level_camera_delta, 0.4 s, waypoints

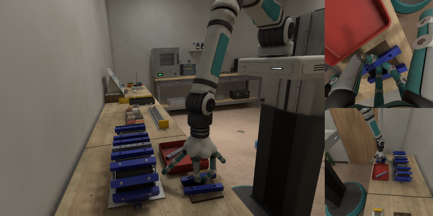R 108 381 519, 0 100 0, 24 0 -97, 16, tips 0 -17 146, 112 -36 130, 9 13 147, -9 13 146, -112 -36 130. Base. Camera 407, -1 26 97, 100 4 0

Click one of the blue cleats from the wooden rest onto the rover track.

R500477500500499500484t500528480i490503508m487480484r513480484l510503508 B500500500
